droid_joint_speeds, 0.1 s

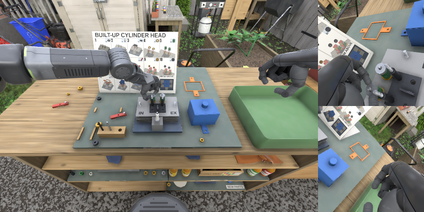R joints 137 81 -106 121 94 -78 27, 367 -327 247, 0 -1 -100, 97 26 0, 16, tips 18 25 106, 17 68 108, 6 43 74, -10 40 66, -22 39 59. L joints 109 31 -111 98 86 -42 35, 492 29 99, -4 -4 -100, -77 64 0, 10, tips 18 -29 107, 18 -63 108, 6 -45 63, -10 -43 56, -22 -42 51. Torso joints 271. Base. Head 0 45. Camera 68 -2 494, 68 0 -73, 0 -100 0

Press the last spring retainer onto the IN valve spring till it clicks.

[-0.01, -0.01, -0.01, -0.03, 0.00, 0.02, -0.02, 0.84, 0.000, 0.000, 0.000, 0.000, 0.000, 0.000, 0.000, 0.000, 0.000, 0.000, 0.000, 0.000, 0.000, 0.000, 0.000, -0.05, -0.02, -0.02, -0.03, -0.05, 0.04, 0.01, 1.00, 0.000, 0.000, 0.000, 0.000, 0.000, 0.000, 0.000, 0.000, 0.000, 0.000, 0.000, 0.000, 0.000, 0.000, 0.000, -0.001, -0.003, 0.002, 0.00, 0.00, 0.00]
